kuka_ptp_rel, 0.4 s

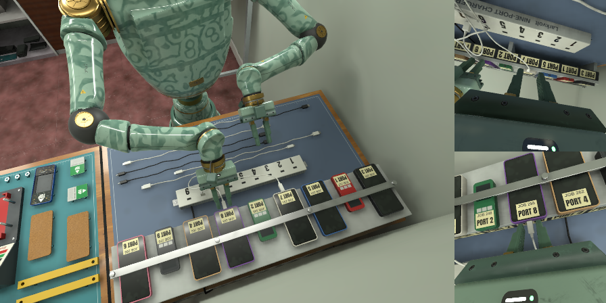R joints 77 24 -95 90 58 -87 -65, 594 -117 128, 64 -12 -76, -18 -98 0, 24. L joints 58 37 -86 124 30 -93 108, 480 92 158, 80 -15 -58, 18 98 0, 29. Torso joints 389. Base. Camera 781 -194 832, -42 21 -88, 47 88 -1

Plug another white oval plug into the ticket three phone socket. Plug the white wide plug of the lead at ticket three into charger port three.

R: PTP_REL {A1 0.78, A2 0.97, A3 0.41, A4 4.21, A5 1.97, A6 -4.13, A7 2.94}
R: GRIP(31.8)
L: PTP_REL {A1 1.08, A2 1.22, A3 -0.72, A4 0.03, A5 1.63, A6 1.67, A7 -2.97}
SET_base({forward -0.3, left 0.0, turn_left -0.02})
